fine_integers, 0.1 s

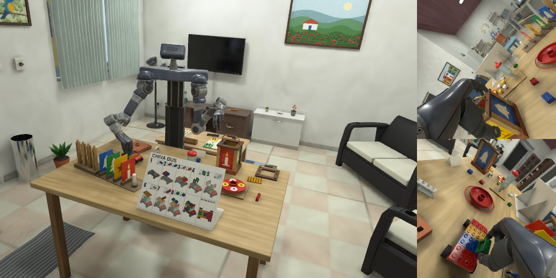R 514 -225 82, 0 0 -100, 34 94 0, 15, tips 15 25 124, 15 66 125, 6 45 63, -10 43 55, -22 42 51. L 346 372 243, 46 15 -87, -87 28 -41, 80, tips 15 1 124, 24 -94 125, 6 -94 126, -10 -40 66, -22 -39 59. Base. Camera 2254 366 906, -93 -3 -37, -5 100 6
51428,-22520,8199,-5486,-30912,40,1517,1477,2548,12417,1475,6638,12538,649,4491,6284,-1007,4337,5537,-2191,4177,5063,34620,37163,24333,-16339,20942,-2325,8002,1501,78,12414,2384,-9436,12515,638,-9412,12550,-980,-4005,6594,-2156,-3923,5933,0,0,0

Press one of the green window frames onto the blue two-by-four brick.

51361,-22438,8046,-5486,-30908,42,14,1553,4334,11926,1811,4906,12005,647,4449,6318,-1021,4366,5516,-2150,4176,5063,34656,37148,24324,-16341,20945,-2321,8029,1485,77,12410,2381,-9454,12512,635,-9407,12555,-981,-4009,6609,-2137,-3923,5935,-4,17,0
